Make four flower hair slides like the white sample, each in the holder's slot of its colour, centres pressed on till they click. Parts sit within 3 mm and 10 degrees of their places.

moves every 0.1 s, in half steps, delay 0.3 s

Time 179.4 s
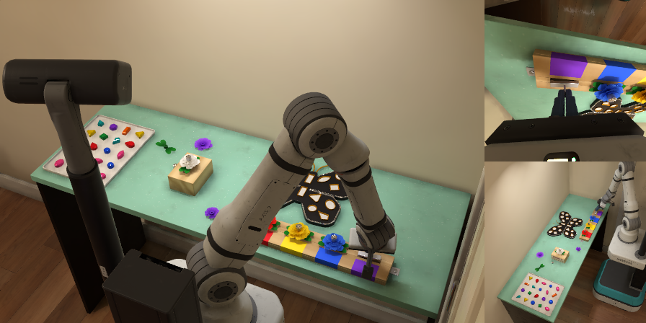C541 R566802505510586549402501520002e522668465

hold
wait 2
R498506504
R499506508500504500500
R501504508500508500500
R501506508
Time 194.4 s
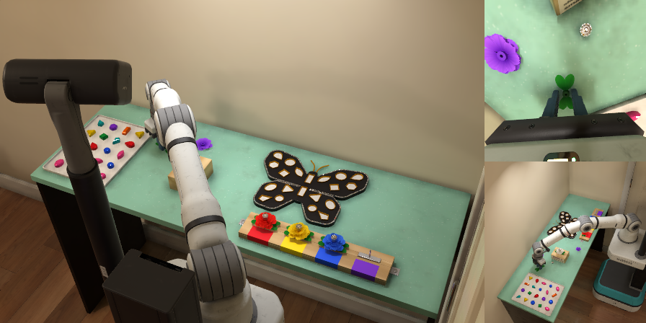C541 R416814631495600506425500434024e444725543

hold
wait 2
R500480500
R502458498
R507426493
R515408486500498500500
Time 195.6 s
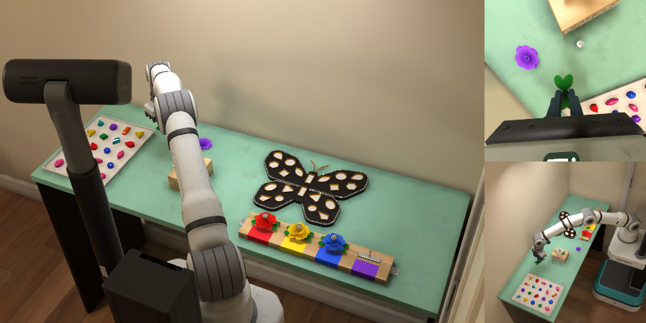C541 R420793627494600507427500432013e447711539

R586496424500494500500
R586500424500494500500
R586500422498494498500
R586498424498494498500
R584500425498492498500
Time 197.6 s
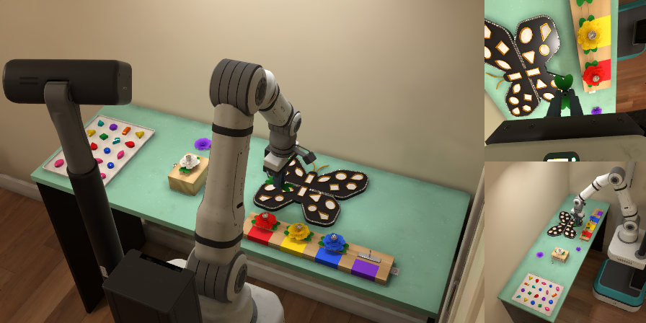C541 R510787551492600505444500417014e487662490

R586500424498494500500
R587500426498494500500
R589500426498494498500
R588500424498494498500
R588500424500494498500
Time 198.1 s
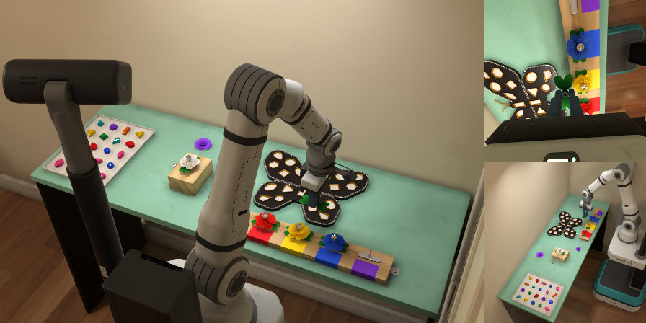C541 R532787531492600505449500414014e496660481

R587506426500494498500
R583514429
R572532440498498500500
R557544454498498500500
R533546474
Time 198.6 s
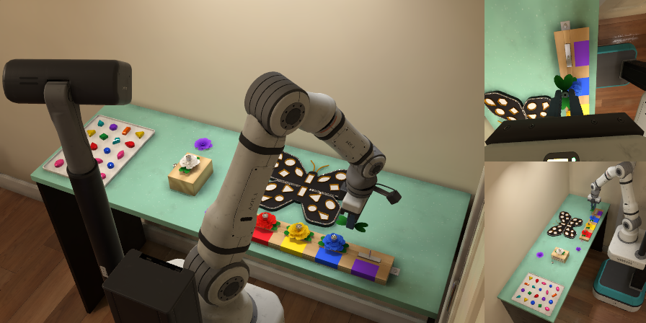C541 R555788512492600505454501411014e506662474

R513538491
R502524498
R500514500
R500506500
hold
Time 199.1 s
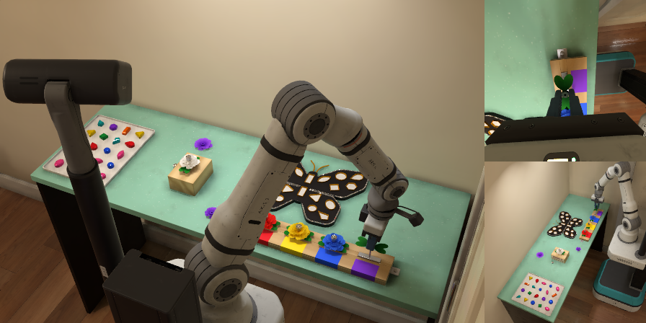C541 R565798504492600504454500411014e518667474

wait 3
R498502500
R498504500500498500500
R498506500
R498506500
R498506500
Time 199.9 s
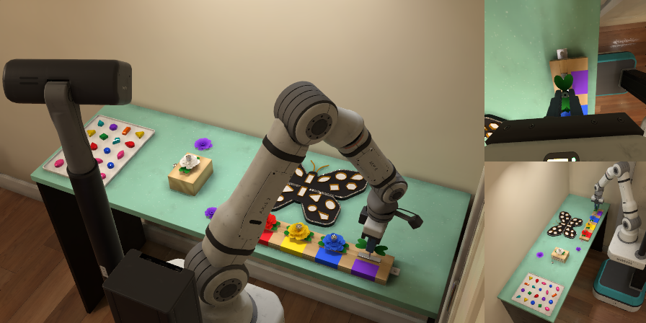C541 R565799504492600504454500411013e519668475

R500508500
R500510500
R500510500
R500510500
R500510500
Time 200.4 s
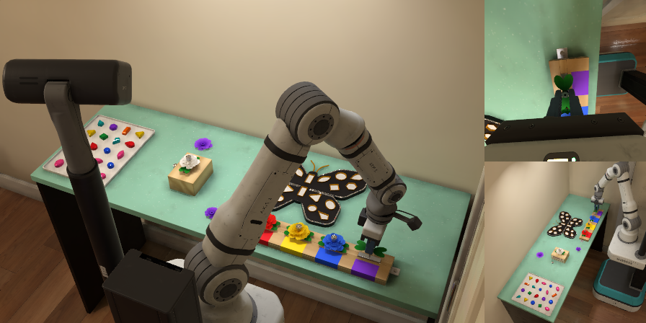C541 R565801504492600504455500411013e520669475

R500510500
R500510500
R500510500
R500510498
R500510498
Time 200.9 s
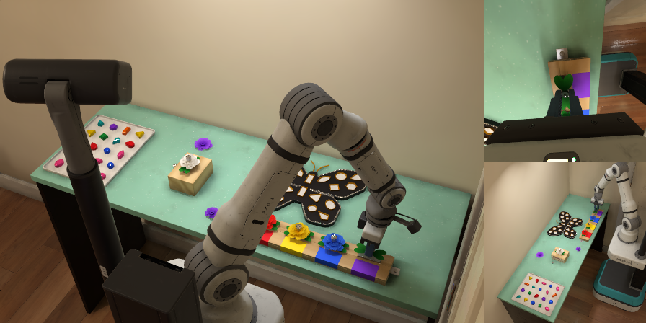C541 R565804504492600504455500411013e522670476

R500508500
R500508500
R500510500
R500508500
hold
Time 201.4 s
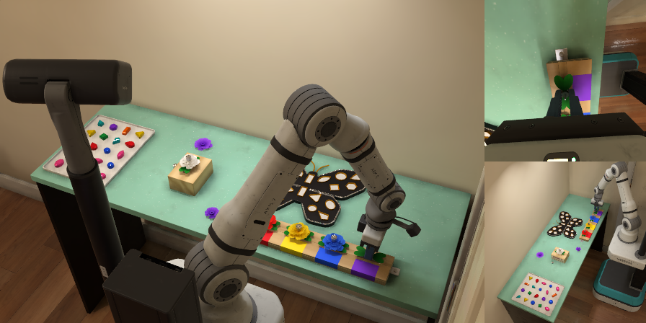C541 R565807504492600504455500411013e523671477

hold
hold
R500500500500500500510
R500500500500500500507
hold
hold
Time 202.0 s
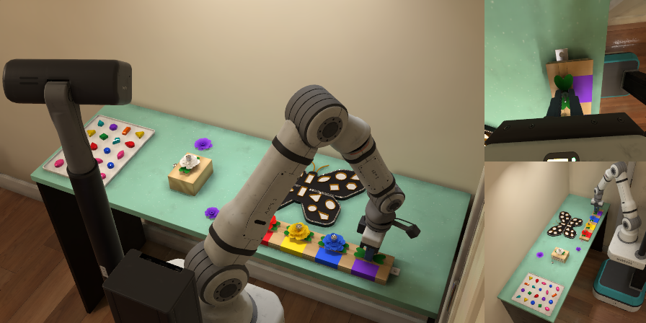C541 R565808504492600504455500411013e524672478

hold
hold
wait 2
R500482500
R496460502
R484442518500504500500
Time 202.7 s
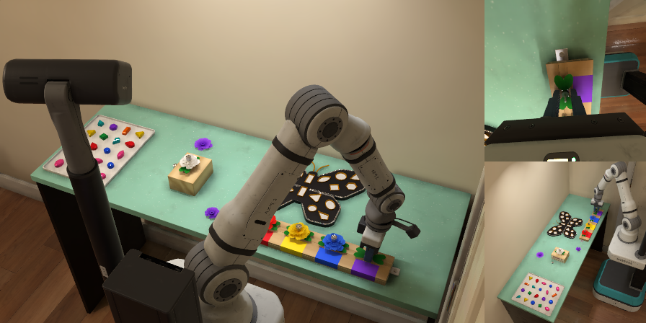C541 R565808504492600504455500411020e524672478

R466436538500506500500
R446454562500510498500
R430480578500512498540
R423498585500516500540
R425504587500520500540
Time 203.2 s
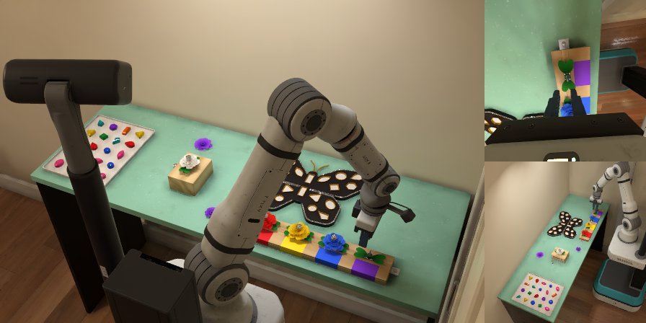C541 R560796509493600504452500412020e516667476

R425504587500522500540
R423504587500522500533
R423504587500520498500
R423506587500520498500
R423506587502522500500
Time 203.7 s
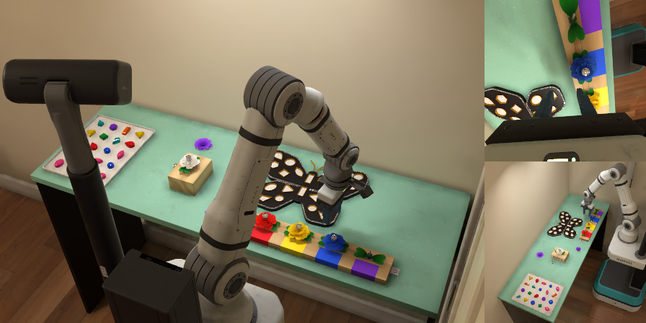C541 R540795531495600504438500421049e505665485

R425506587500522500500
R425506587500522500500
R423506587500522500500
R423506585500522500500
R423504585500522500500
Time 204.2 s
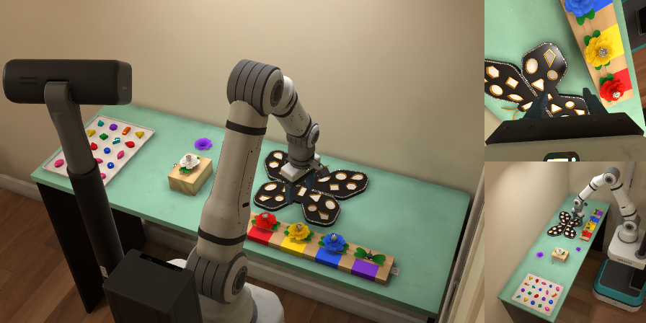C541 R522797551497600504426500433069e496667496

R425506587500522500500
R425506587500522500500
R423506585500520500500
R423504585500520500500
R425504585500522500500
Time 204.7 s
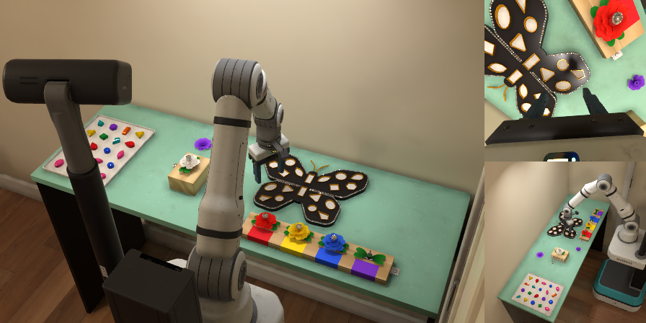C541 R499798575499600503413500451069e486673509

R425506587500522500500
R425506585500522500500
R423504585500522500500
R423504585500522500500
R425506587500520500500
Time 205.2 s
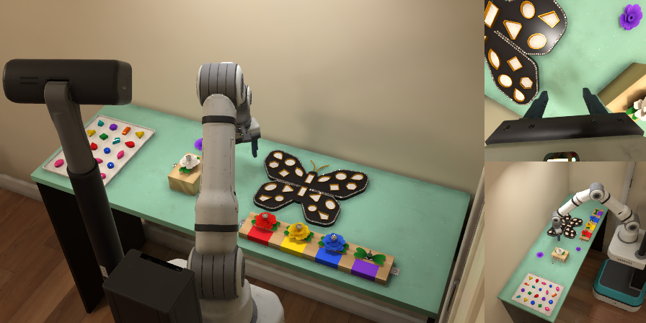C541 R481799595500600502406500467069e476682522

R425508587500518500500
R427508584500514502500
R432514576500510502500
R443520565500508500500
R460526542
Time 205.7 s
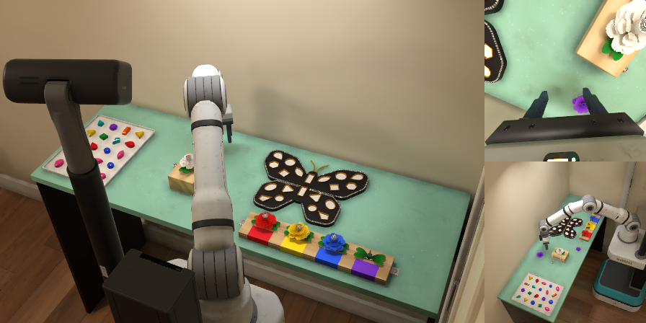C541 R460801617501600500401501486069e466699535

R480526522
R495520509
R500514502
hold
hold
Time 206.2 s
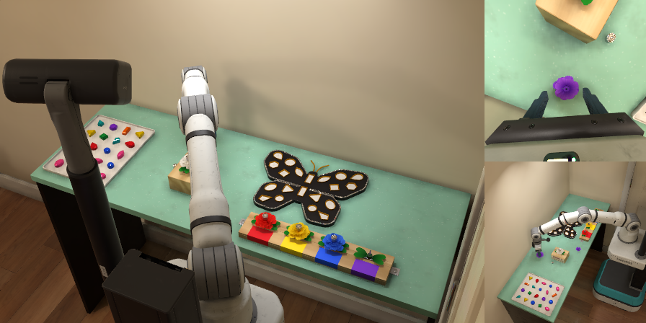C541 R447806631501600499400500491069e459718544

R500498500
hold
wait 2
R498510500500502500500
R498520498
R498526498
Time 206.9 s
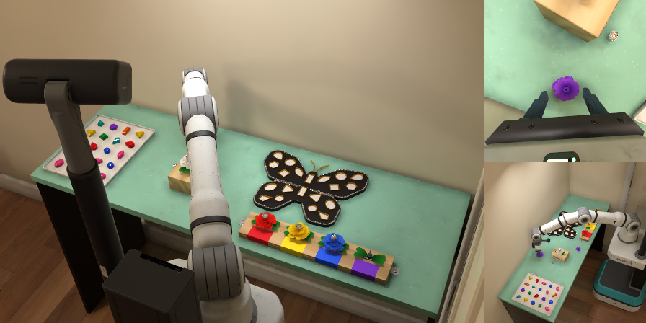C541 R447808632500600500400500491069e459719545

R498522500
R500516500
R500510500
hold
R500502500
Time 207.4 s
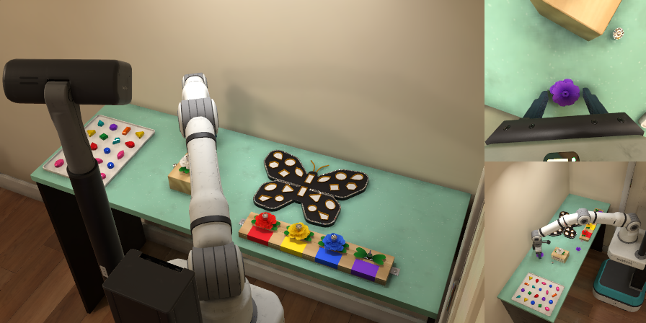C541 R447813632500600500400500492069e459722545

R500500500500500500478
hold
hold
hold
hold
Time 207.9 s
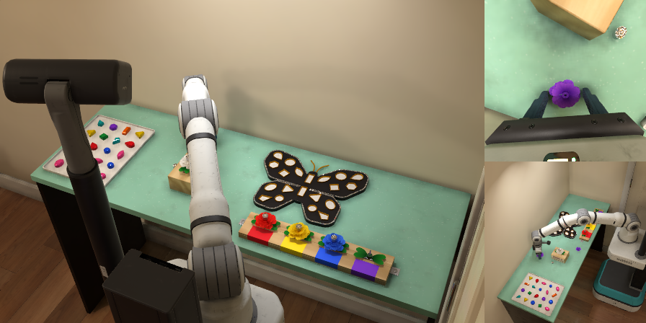C541 R447814632500600500400500492064e459723546

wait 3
R504484496
R509466489
R532456464
R554460440
R570470422500502502500
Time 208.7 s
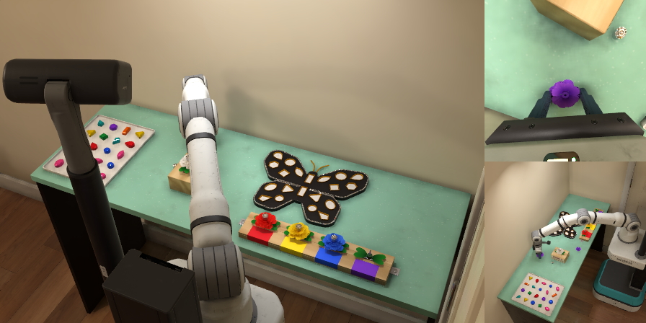C541 R447813631500600500400500492057e459722545

R574480418
R573488416498504500500
R573490416
R575490415498504498500
R576488417
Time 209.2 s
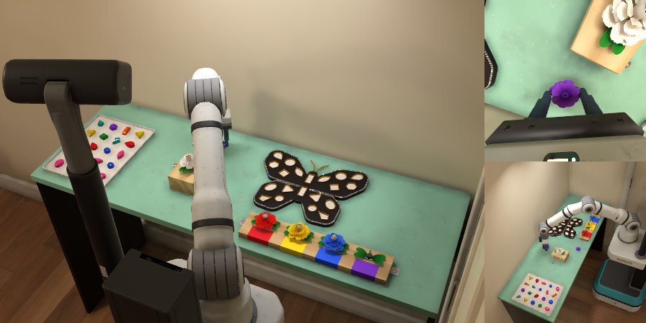C541 R459805618499600501400500493057e466700536

R574490418500504500500
R574490418500504500500
R575490415498504500500
R576490417498504500500
R576490417500504498500
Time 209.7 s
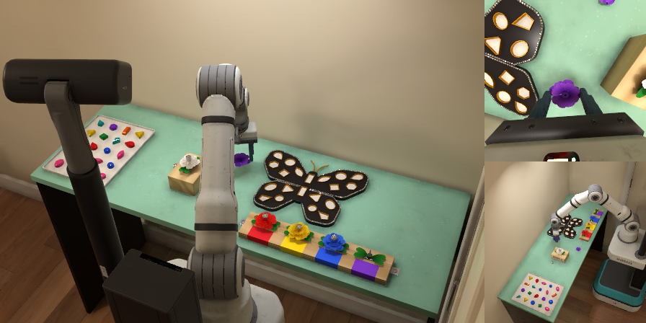C541 R481802595500600500400500497057e476684524

R574490418500504498500
R573490416498504500500
R576490417498504500500
R576490417
R573490416500504498500
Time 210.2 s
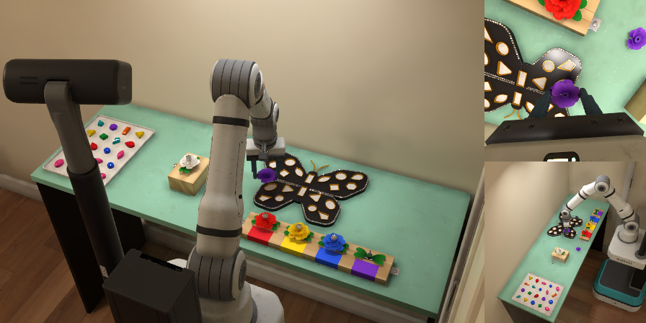C541 R499800575500600501400500500057e486674511

R573490416
R576490417498504500500
R576490417498504500500
R576492417498506498500
R576490417500504498500
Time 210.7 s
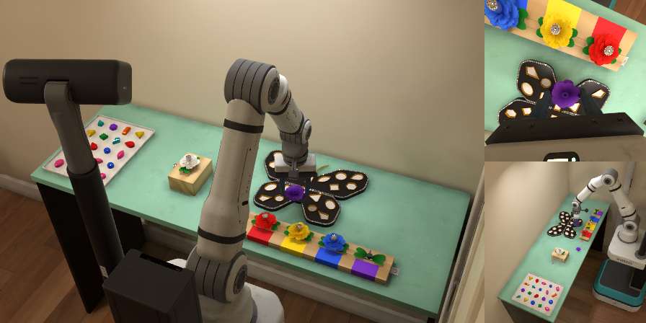C541 R521797551500600501400500504057e495667498

R576490417500504500500
R576490417498504500500
R576492417498504498500
R576494417
R576496417500502498500
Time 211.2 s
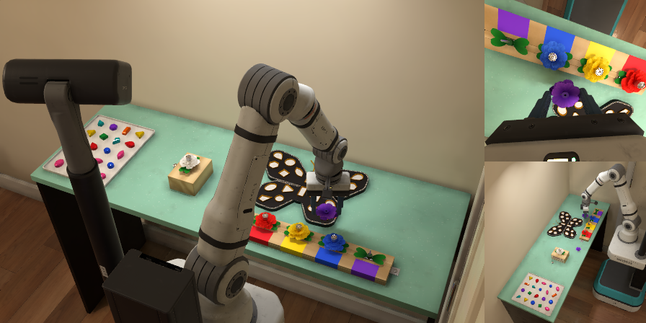C541 R539795532500600501400499507057e503664486

R568502426498502500500
R558510437498502500500
R536520462
R516524482
R506522495
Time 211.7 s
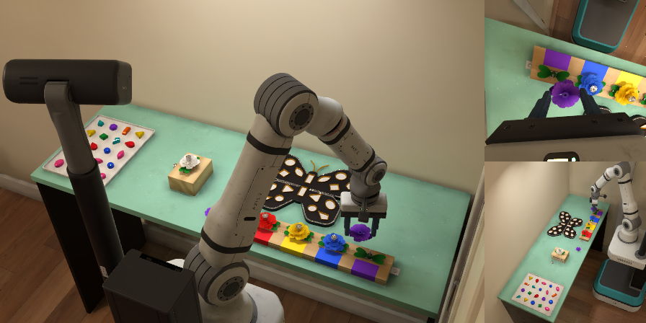C541 R559794511500600501400500510057e511664476

R502514500
R500506500
hold
hold
hold
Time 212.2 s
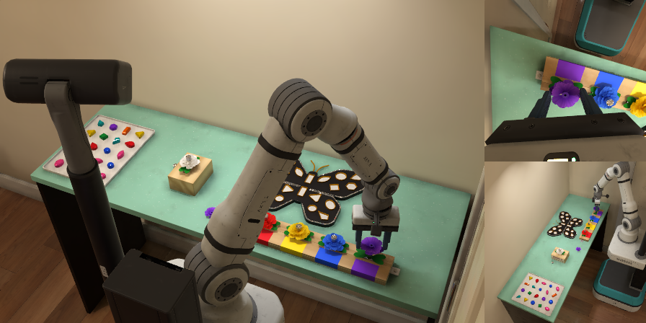C541 R566799504500600500401500510057e516667476

hold
R500502500
R498504498
R498506496
hold
R500502500
R500502500
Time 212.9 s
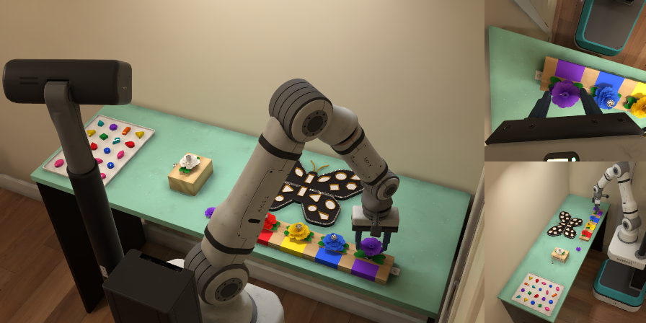C541 R565799504500600500401500510057e517667476

R500504500
R500508500
R500510500
R500510500
R500510500
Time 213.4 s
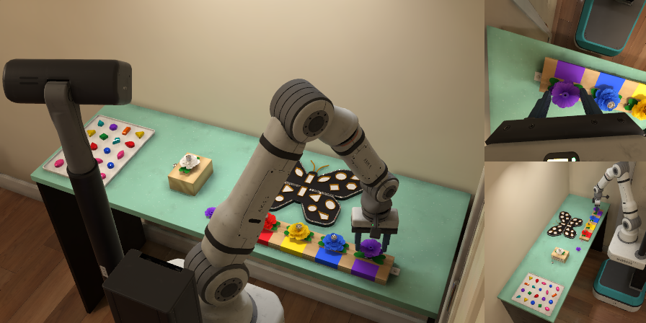C541 R565800503500600500401500510057e517667476

R500510500
R500510500
R500510500
R500510500
R500510500
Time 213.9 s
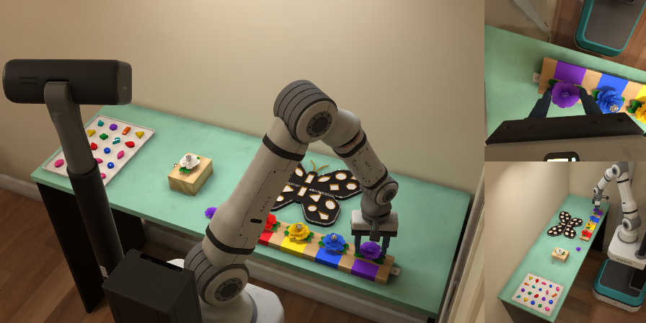C541 R565803503500600500401500510057e519669477

R500508500
hold
hold
hold
hold
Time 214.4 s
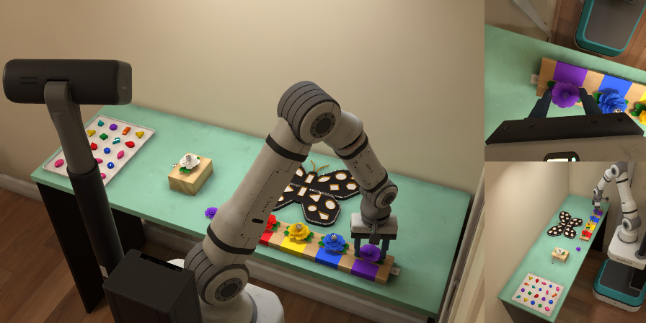C541 R565806503500600500401500510057e521670478

R500500500500500500510
R500500500500500500508
hold
hold
hold
hold
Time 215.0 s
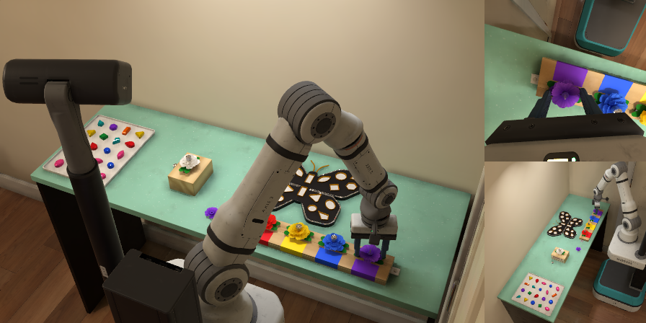C541 R565806503500600500401500510057e521670478

hold
hold
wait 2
R500482498
R494464501
R473448513
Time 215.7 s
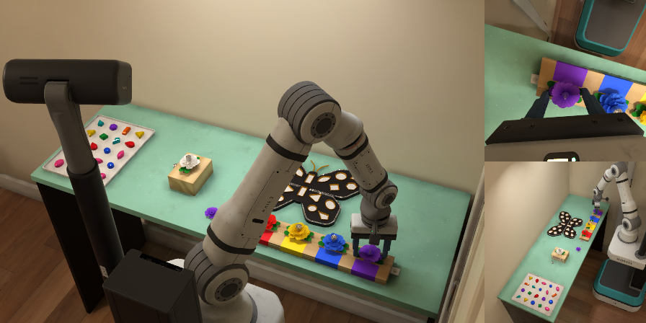C541 R565806503500600500401500510065e521670478

R446448526
R423462536
R408482542500500500488
R402494547
R400500547
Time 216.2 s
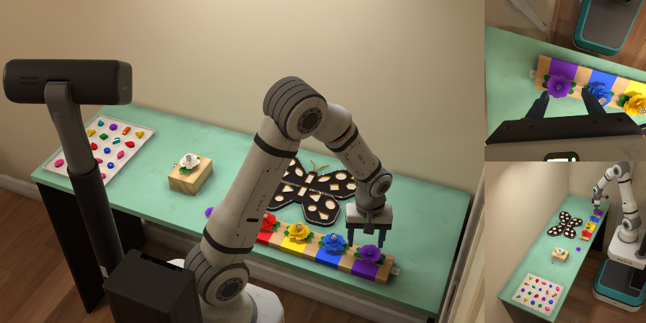C541 R560797506500600500401500510065e512665476

R400502547
R400502547
R399502549
R399502549
R400502547
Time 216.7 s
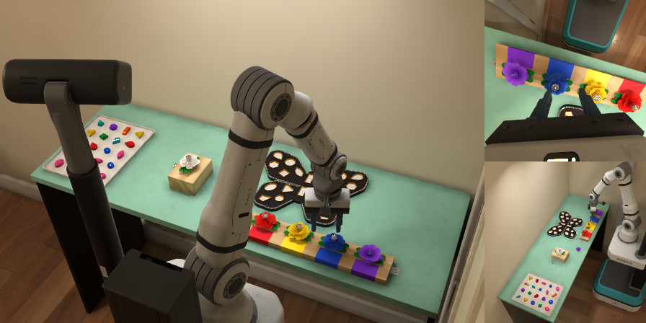C541 R535795517501600499401501510053e498660479

R400502547502498502500
R401502549
R401502549
R399502549
R398502547
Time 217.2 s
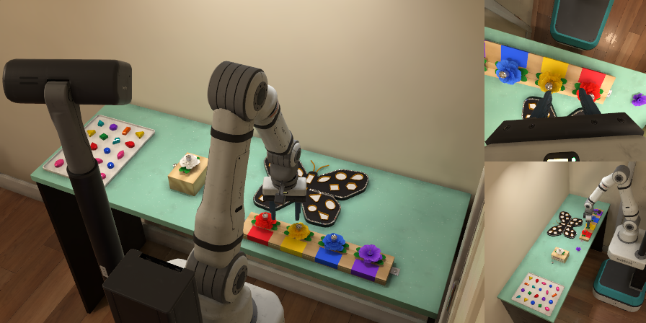C541 R511795528501600499401501510053e486659483

R399502549
R401504549
R401510549
R404518547
R420532539
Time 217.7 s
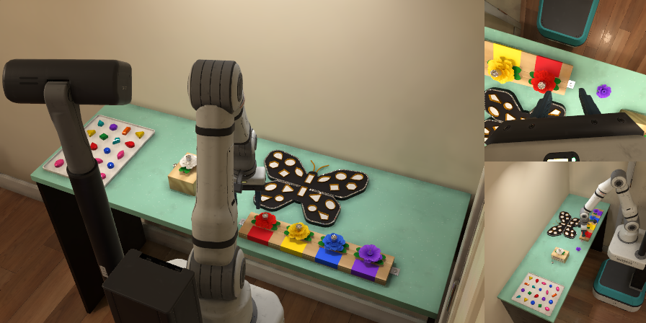C541 R482796541501600500400501510053e476660490

R441544529
R467542516
R487534507
R496522502
R498514502
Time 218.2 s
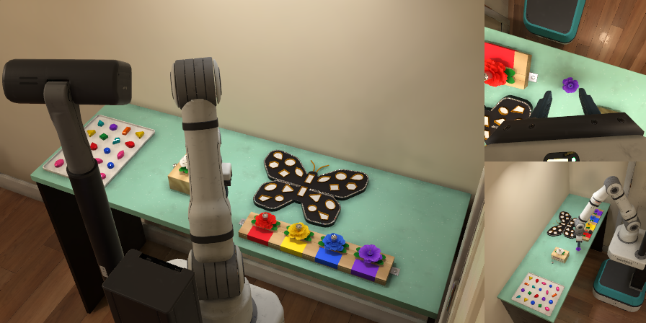C541 R460802551501600500400501509053e466666501

R500506500
hold
hold
hold
hold
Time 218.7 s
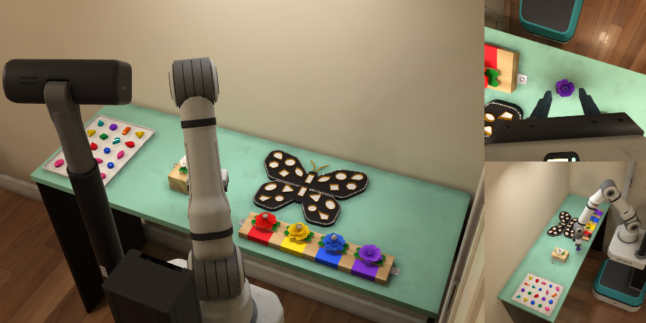C541 R458807552500600500400500510053e464669506

R500510498
R500522498
R500528498
R500526498
R500518498
R500510500
R500504500
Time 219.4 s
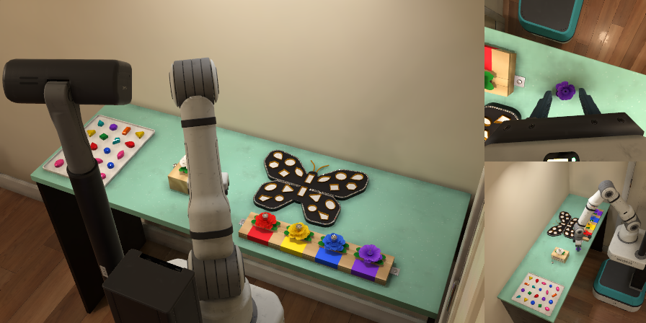C541 R458811552500600500400500510053e464671508

R500502500
R500500500500500500477
hold
hold
hold
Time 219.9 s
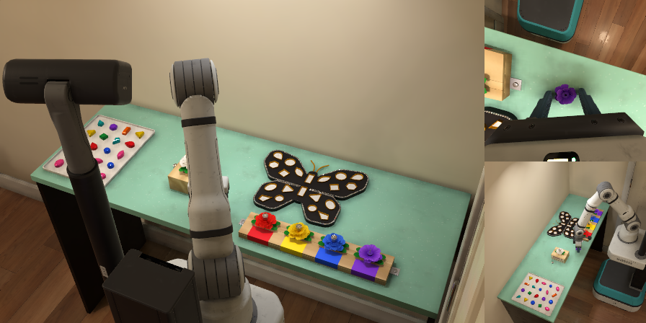C541 R458814552500600500400500510053e464672511

hold
hold
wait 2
R500484500
R504462498
R517434490
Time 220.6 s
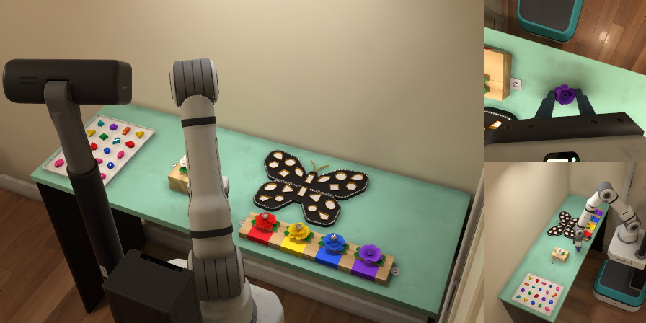C541 R458814552500600500400500510041e464672511

R535420484
R559428473
R581446463
R594470456
R597486451
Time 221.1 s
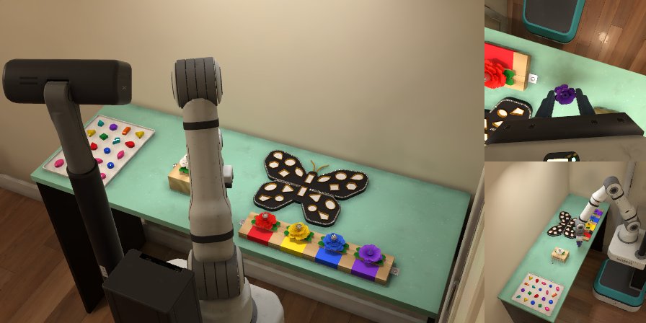C541 R463800550500600500400500509041e467665500

R599496451
R602498453
R602498453
R601498451
R601498451
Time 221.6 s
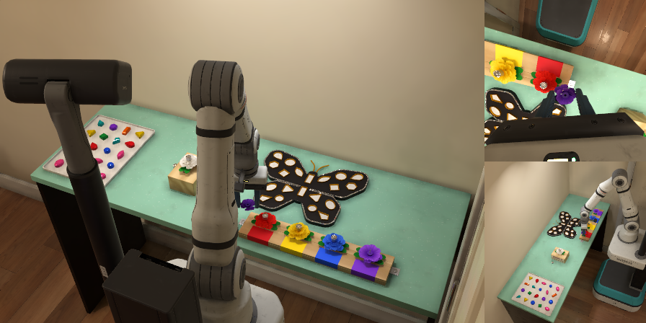C541 R485794539499600500400499510041e477659487

R601498451
R602498453
R602498453498502498500
R603498451
R603498451
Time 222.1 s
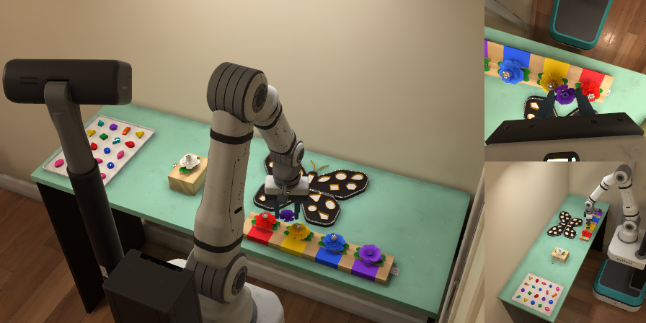C541 R514793526499600501400499510041e487658481

R602500453
R602500453
R602500453
R600502453
R590510458
